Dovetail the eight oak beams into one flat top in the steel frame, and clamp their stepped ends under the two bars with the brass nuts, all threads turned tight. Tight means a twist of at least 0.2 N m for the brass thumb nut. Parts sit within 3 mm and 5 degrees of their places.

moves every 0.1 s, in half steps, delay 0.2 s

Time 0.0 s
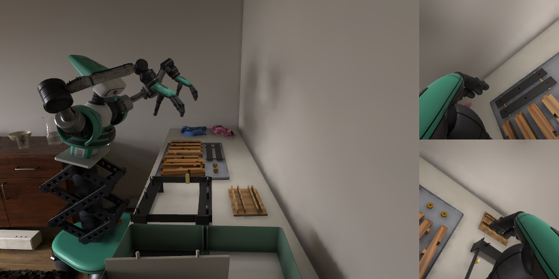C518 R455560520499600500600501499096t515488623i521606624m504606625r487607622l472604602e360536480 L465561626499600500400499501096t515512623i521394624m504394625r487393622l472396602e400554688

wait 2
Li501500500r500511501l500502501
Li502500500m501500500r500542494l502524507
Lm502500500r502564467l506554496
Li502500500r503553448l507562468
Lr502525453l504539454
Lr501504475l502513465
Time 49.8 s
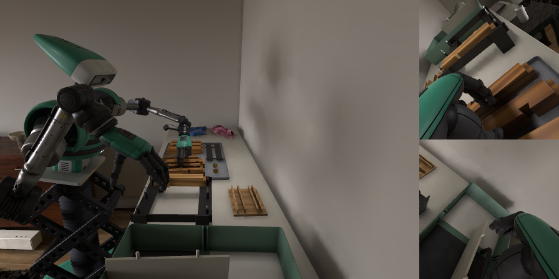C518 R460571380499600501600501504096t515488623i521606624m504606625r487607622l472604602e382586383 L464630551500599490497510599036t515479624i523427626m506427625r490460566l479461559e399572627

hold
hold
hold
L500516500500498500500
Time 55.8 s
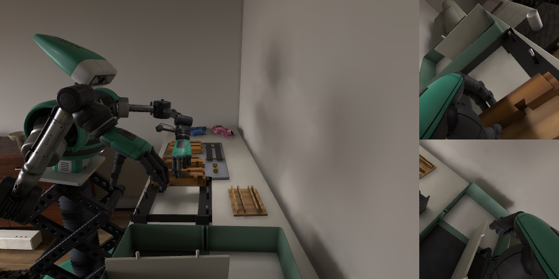C518 R460571380499600501600501504096t515488623i521606624m504606625r487607622l472604602e382586383 L469616482502600498503502600025t515473624i524433625m506433625r489457556l478458551e437569584

L498510502500500496500
L496508500500500496500
L498508500
L498506500
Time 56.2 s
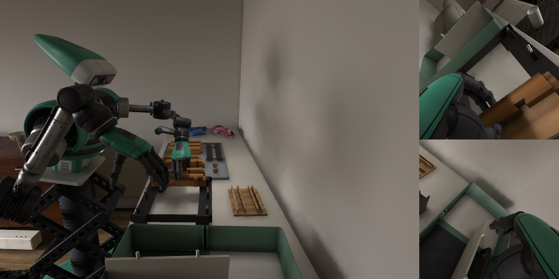C518 R460571380499600501600501504096t515488623i521606624m504606625r487607622l472604602e382586383 L469619482505600497502503600025t515473624i524433625m506433625r489457556l478458551e436570585

hold
hold
hold
L500498500
hold
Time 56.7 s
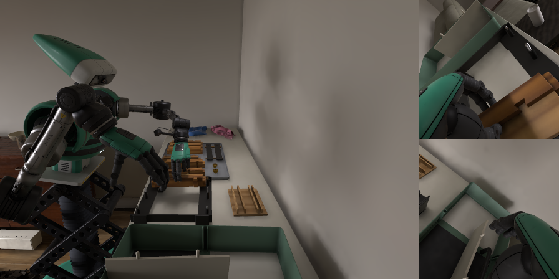C518 R460571380499600501600501504096t515488623i521606624m504606625r487607622l472604602e382586383 L469619482505600498502502600025t515473624i524433625m506433625r489457556l478458551e436570585

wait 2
L500500500t500489497i499506498m500506498
Lt500498500i500501500m500501500
Lt500501500i500499500m500499500
Lt500502500i500499500m500498500
Lt500502500i500498500
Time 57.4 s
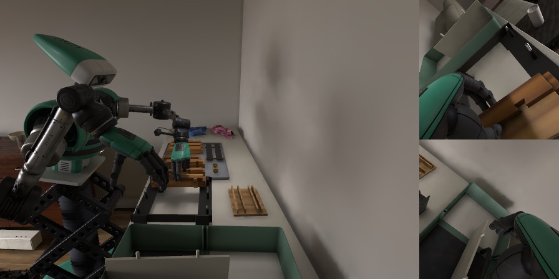C518 R460571380499600501600501504096t515488623i521606624m504606625r487607622l472604602e382586383 L469619482505600497502503600026t515474624i524432625m506432626r489457556l478458551e436570585

Lt500503500i500498500m500498500
Lt500504500i500497500
Lt500504500m500498500
hold
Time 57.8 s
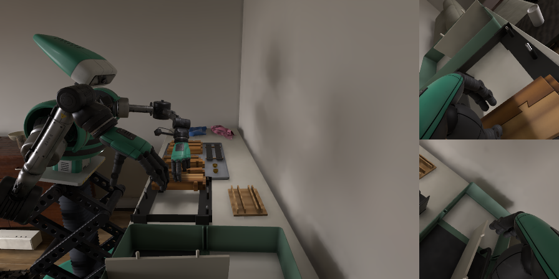C518 R460571380499600501600501504096t515488623i521606624m504606625r487607622l472604602e382586383 L469619482505600497502502600031t515476624i524430625m506430626r489457556l478458551e436570585

Lt500502500
Lt500502500
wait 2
L499476508500496500500t501505501i500497500m500496500r500501502l500501501
L496456524500486500500t501506501r500502506l500500503
L493458561500464500500t500503501i500497500r500501504l500501504
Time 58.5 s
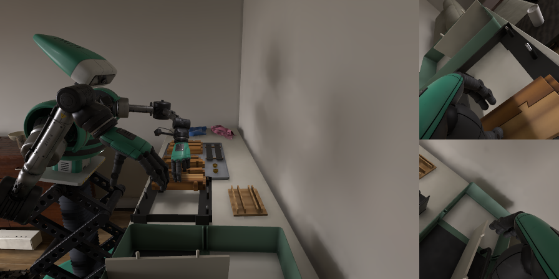C518 R460571380499600501600501504096t515488623i521606624m504606625r487607622l472604602e382586383 L469619482505600497502502600035t515478624i524429625m506429625r489457556l478458551e436570585

L488476595500444502500t500499500r501503504l501503504
L488486611498434502500t500498500r501502504l501502505e441470603
L488492613498430502500
L488496613500430502500r500500502
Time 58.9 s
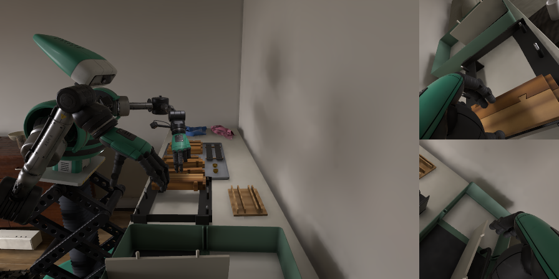C518 R460571380499600501600501504096t515488623i521606624m504606625r487607622l472604602e382586383 L468612494505600499478502598043t515483625i524425625m506425626r490459561l478460555e431565597

L490500613500430502500r500500502l500500502
L496500615500432502500
L502500614500432502500
L510502616502430504500r499499501e441494539
